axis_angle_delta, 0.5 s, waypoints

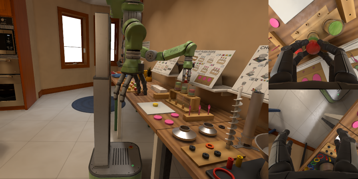R 68 -603 237, 0 0 -100, 71 70 0, 126, tips 18 -74 147, 18 74 147, -18 74 147, -18 -74 147. L 534 -78 215, 0 0 -100, 36 93 0, 22, tips 19 18 146, 18 -20 146, -18 -20 146, -18 19 147. Base. Camera 18 -1222 415, 9 97 -24, 100 -8 5

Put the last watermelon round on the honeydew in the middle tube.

right position: 0.0 0.0 0.0; index: 0.0 0.0 0.0; middle: 0.0 0.0 0.0
left position: 0.0 0.1 -1.6; rotation: -0.21 -0.91 -0.34 0.1; gripper: 1.9; thumb: 0.0 -0.1 0.0; index: 0.0 0.1 0.0; middle: 0.0 0.1 0.0; ring: 0.0 -0.1 0.0
base: 0.0 0.0 0.0
